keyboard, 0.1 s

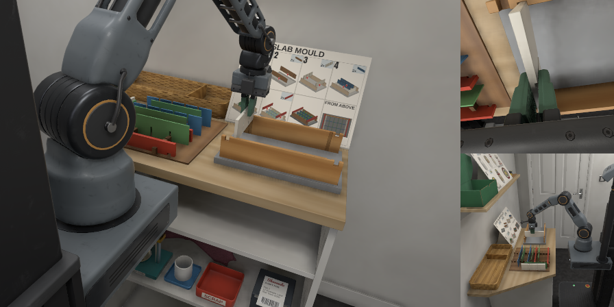R 80 295 847, 0 100 0, 95 0 -30, 8. Base. Camera 415, 5 46 89, 99 -11 0

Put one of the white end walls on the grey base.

> f7 x7
